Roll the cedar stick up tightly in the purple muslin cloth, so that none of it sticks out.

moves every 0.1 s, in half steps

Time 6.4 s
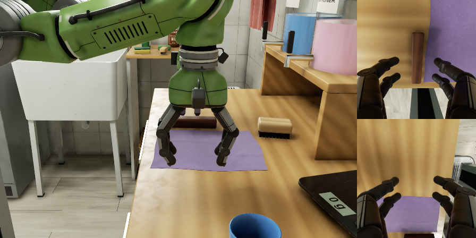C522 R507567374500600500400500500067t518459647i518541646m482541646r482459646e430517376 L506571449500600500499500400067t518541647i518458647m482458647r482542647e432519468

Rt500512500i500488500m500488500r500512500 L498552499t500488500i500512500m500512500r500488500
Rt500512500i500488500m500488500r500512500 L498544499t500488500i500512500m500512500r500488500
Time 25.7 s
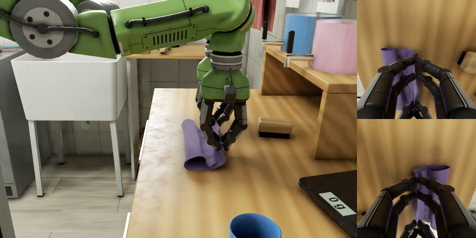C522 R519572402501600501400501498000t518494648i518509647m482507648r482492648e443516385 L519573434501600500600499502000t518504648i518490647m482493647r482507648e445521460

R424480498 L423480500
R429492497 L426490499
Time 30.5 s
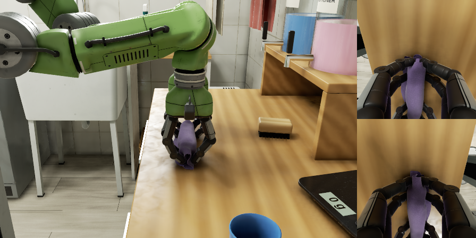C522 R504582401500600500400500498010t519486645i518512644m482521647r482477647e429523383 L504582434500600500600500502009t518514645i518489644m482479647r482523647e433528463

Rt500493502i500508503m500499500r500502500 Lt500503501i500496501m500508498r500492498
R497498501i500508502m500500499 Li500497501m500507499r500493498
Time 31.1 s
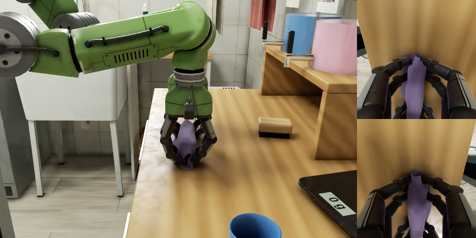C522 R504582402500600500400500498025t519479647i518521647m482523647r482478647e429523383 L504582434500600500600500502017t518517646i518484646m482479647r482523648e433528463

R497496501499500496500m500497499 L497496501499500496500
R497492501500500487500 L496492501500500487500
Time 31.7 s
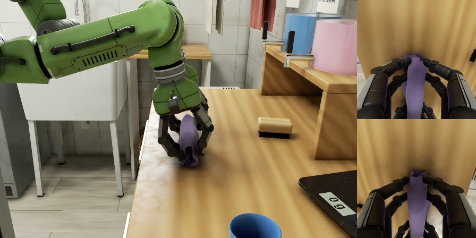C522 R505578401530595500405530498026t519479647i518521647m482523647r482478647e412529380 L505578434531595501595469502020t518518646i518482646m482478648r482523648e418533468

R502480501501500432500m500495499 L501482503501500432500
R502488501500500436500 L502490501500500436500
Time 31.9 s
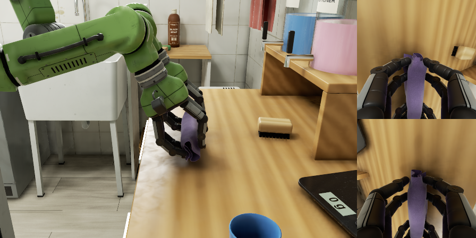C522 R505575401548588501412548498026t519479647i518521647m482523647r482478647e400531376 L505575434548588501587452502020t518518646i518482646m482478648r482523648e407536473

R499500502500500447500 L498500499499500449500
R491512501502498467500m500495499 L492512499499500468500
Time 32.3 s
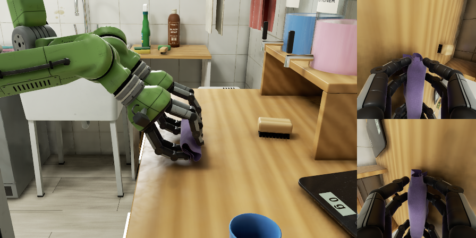C522 R504576402574568502432574499026t519479647i518521647m482522647r482478647e388533370 L505576434573568502568427502020t518518646i518482646m482478648r482523648e397538480

R475512499500500511500 L474512501500502511500
R479508499499500527500 L478508501499500527500
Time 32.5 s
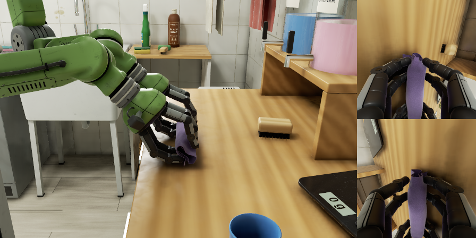C522 R502577401571570502430571499026t519479647i518521647m482522647r482478647e387532370 L502578434571570501570429501020t518518646i518482646m482478648r482523648e396537480

R483506500498500542500 L483506500500498540500
R487506500501500551500r500506499 L487506500501500551500
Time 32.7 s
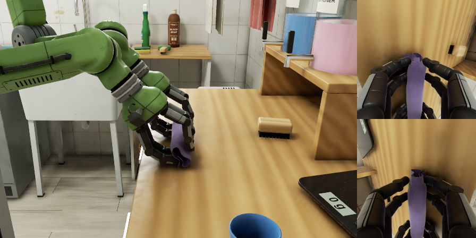C522 R499578401560580501420560498026t519479647i518521647m482522647r482478647e391532372 L499579434560580501580440502020t518518646i518482646m482478648r482523648e400537478

R491506501501500556500m500493499 L491506501500500558500
R496506501499500555500m500493498r500506498 L496506501499500555500
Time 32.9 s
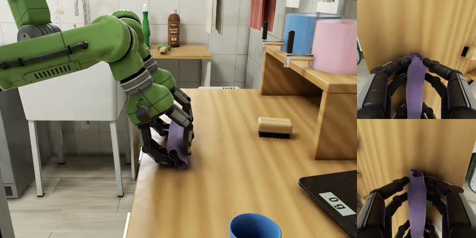C522 R498580401543590501410543498026t519479647i518521647m482522647r482478647e399531375 L498580434542591501591458502020t518518646i518482646m482478648r482523648e407536473

R497504501499500549500r500507498 L498504499500500547500
R497500501500500536500 L498502499500500536500
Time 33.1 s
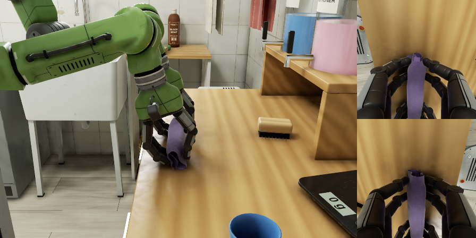C522 R497581401526597501403526498026t519479647i518521647m482521647r482477647e408529378 L497581434526597500597474502020t518518646i518482646m482478648r482524648e414534469

R497500501500500523500 L498500499500500523500
R496500501500500513500 L496498501500500511500
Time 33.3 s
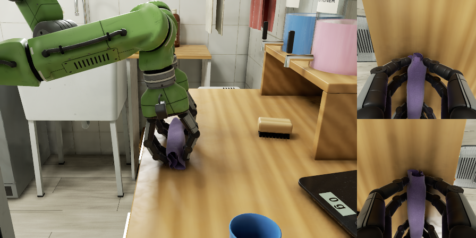C522 R497581401519598501402519498026t519479647i518521647m482521647r482477647e413528380 L497581434518598500598482502020t518518646i518482646m482478648r482524648e419533467

Rr500509498 L496498501
R497498501r500509497
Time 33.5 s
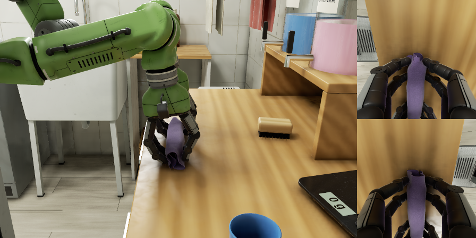C522 R497581401515599500401515498026t519479647i518521647m482521647r482477647e414528380 L497581434515599500599485502020t518518646i518482646m482478648r482524648e419533467

hold
Rm500493498r500509497
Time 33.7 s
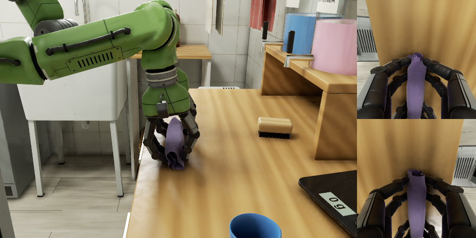C522 R497581401515599500401515498026t519479647i518521647m482522647r482478647e414528380 L497581434515599500599485502020t518518646i518482646m482478648r482524648e419533467

Rr500509497
R500500500 L500502500
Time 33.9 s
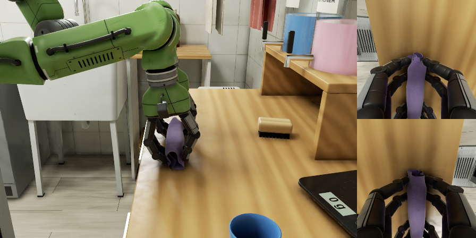C522 R497581401515599500401515498026t519479647i518521647m482522647r482478647e414528380 L497581434515599500599485502020t518518646i518482646m482478648r482523648e419533467

R500502500r500510497
Rm500492497
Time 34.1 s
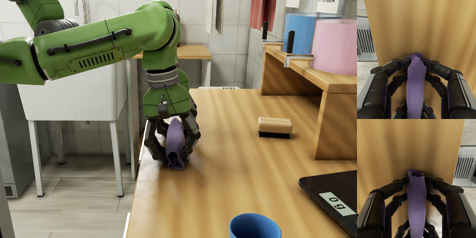C522 R497581401515599500401515498026t519479647i518521647m482522647r482478647e414528380 L497581434515599500599485502020t518518646i518482646m482478648r482524648e419533467

hold
hold
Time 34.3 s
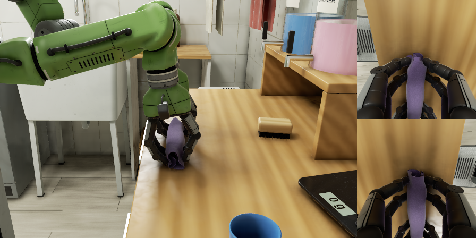C522 R497581401515599500401515498026t519479647i518521647m482522646r482478647e414528380 L497581434515599500599485502020t518518646i518482646m482478648r482524648e419533467

Rr500510497
hold
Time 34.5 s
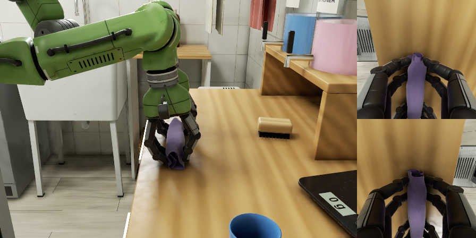C522 R497581401515599500401515498026t519479647i518521647m482522646r482478647e414528380 L497581434515599500599485502020t518518646i518482646m482479647r482524648e419533467

Rm500491498
Rr500510497
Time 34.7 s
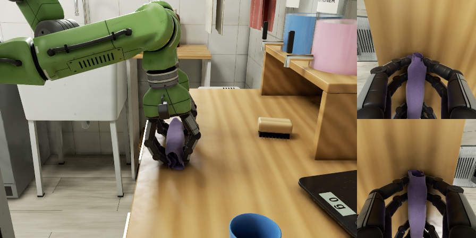C522 R497581401515599500401515498026t519479647i518521647m482522646r482479646e414528380 L497581434515599500599485502020t518518646i518482646m482479647r482524648e419533467

hold
Rt500495500i500505500m500495498r500505498 Lt500502501i500499501m500503499r500496499
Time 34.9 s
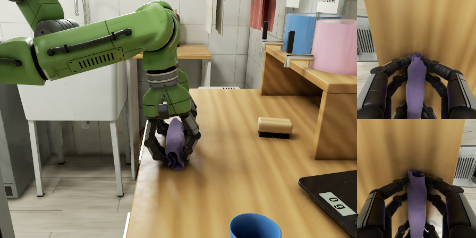C522 R497581401515599500401515498026t519479647i518521647m482522647r482479646e414528380 L497581434515599500599485502020t518518646i518482646m482479648r482524648e419533467

R498498499499500502500t500489500i500510500m500502499r500498499 L499498502499500502500t500509501i500491501m500496500r500503499
R500498500500500506500t500485500i500515500m500510499r500490499 L500498500500500506500t500517501i500483501m500486500r500512499
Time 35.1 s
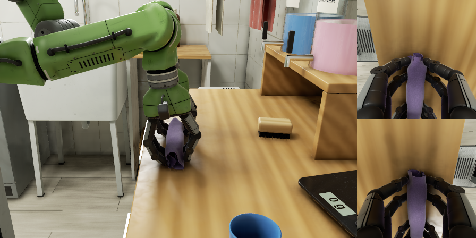C522 R497581401514599500401514498035t519474647i518525647m482523646r482478646e414528380 L497581434515599500599485502025t518521647i518480647m482478647r482524648e420533467

R500496500498500510500t500487500i500514500m500515500r500485500 L500498500500500511500t500518500i500481500m500483499r500515499
R500496500500500513500m500514500r500485500 L500496500500500513500
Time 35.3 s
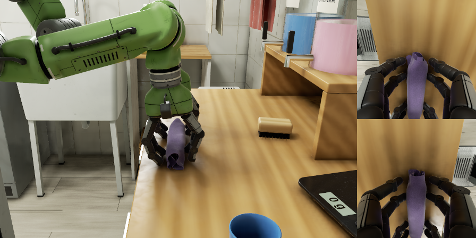C522 R497581401511599500401511498054t519465647i518534647m482530646r482471646e417527381 L497581434511599500599489502049t518533647i518468647m482468648r482532647e422532466

R502494501500500513500m500509501r500490501 L502492501500500513500
R499486502500500511500 L499486502500500513500
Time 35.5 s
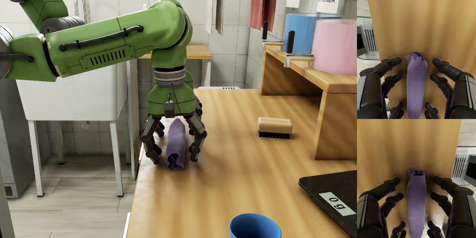C522 R497581401506600500400506498060t519462647i518538647m482537646r482463646e420526381 L497581434506600500600494502060t518538647i518462647m482462647r482538647e424531465

R499472502500500511500 L498474499500500511500
R499460497499500508500 L499460504500500506500
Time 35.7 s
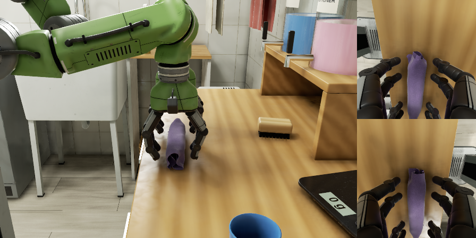C522 R497578401502600500400502498061t519462647i518539647m482539647r482461647e422524382 L497578434502600500600498502061t518539647i518461647m482461647r482539647e427529465

R498446487 L498446512
R498440476 L497440525501500503500
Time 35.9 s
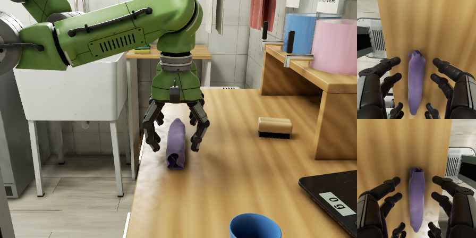C522 R498572400500600500400500498061t519462647i518539647m482539647r482461647e423522382 L497572435501600499600499502062t518539647i518461647m482461646r482539647e427527465

R498440463 L496440539
R498448452 L497450548
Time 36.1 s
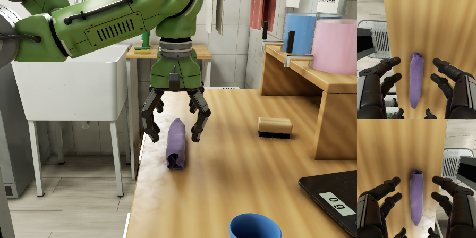C522 R498567398501600500400501498061t519462647i518539647m482539647r482461647e423519381 L497567438500600500600500502062t518539647i518461647m482461646r482539647e428525466

R498462446 L498462552
R499474449e502492494 L499474551e492476516
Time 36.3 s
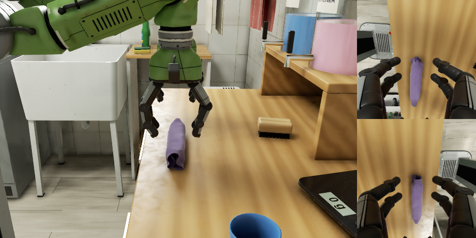C522 R498561390501600500400501498061t519462647i518539647m482539647r482461647e423517380 L497561445500600500600500502062t518539647i518461647m482461646r482539647e427522467

R500484460 L500484542
R499490474 L498492529
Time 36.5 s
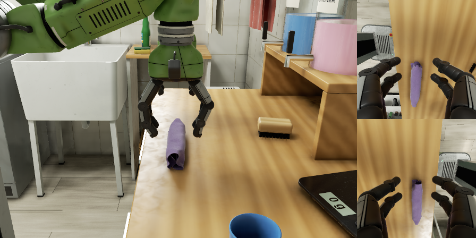C522 R498559386501600500400501498061t519462647i518539647m482539647r482461647e423517379 L497559449500600500600500502062t518539647i518461647m482461646r482539647e426520469

R498496489 L497496514
hold
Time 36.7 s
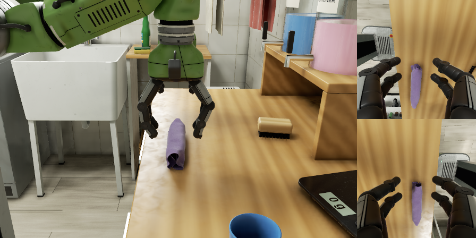C522 R498559384500600500400500498061t519462647i518539647m482539647r482461647e423516378 L497559451500600500600500502062t518539647i518461647m482461646r482539647e426520469

hold
hold
hold
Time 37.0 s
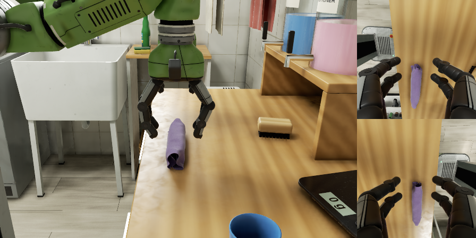C522 R498559384500600500400500498061t519462647i518539647m482539647r482461647e423516378 L497559451500600500600500502062t518539647i518461647m482461646r482539647e426520469

hold
R496498501
hold
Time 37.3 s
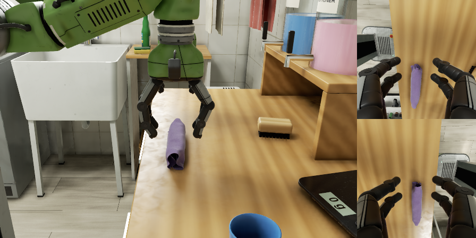C522 R498559384500600500400500498061t519462647i518539647m482539647r482461647e423516378 L497559451500600500600500502062t518539647i518461647m482461646r482539647e426520469

hold
hold
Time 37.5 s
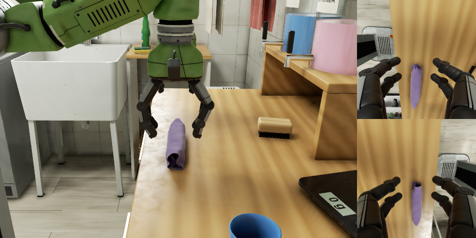C522 R497559384500600500400500498061t519462647i518539647m482539647r482461647e423516378 L497559451500600500600500502062t518539647i518461647m482461646r482539647e426520469

hold
hold
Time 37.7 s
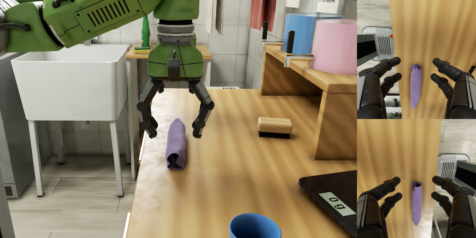C522 R498559384500600500400500498061t519462647i518539647m482539647r482461647e423516378 L497559451500600500600500502062t518539647i518461647m482461646r482539647e426520469

hold
hold
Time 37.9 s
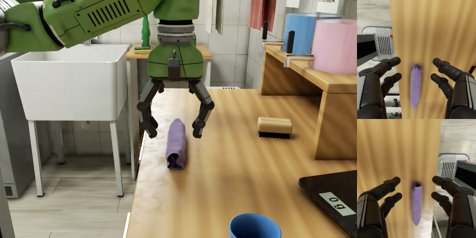C522 R498559384500600500400500498061t519462647i518539647m482539647r482461647e423516378 L497559451500600500600500502062t518539647i518461647m482461646r482539647e426520469

hold
hold
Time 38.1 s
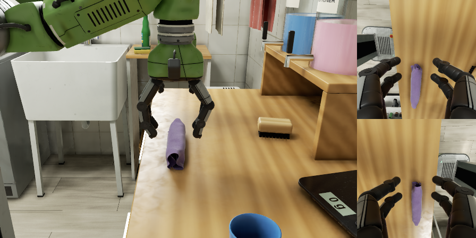C522 R498559384500600500400500498061t519462647i518539647m482539647r482461647e423516378 L497559451500600500600500502062t518539647i518461647m482461646r482539647e426520469

done
